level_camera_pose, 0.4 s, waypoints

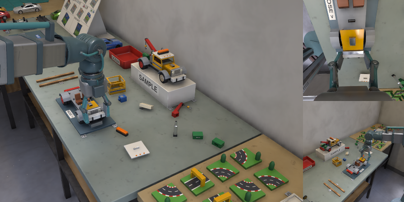R -168 567 826, 0 100 0, 85 0 53, 57. Base. Camera 620, 1 53 85, 100 -1 0
R458642457500600500585500553057 B500500500

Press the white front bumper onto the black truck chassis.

R458644457500600500585500553048
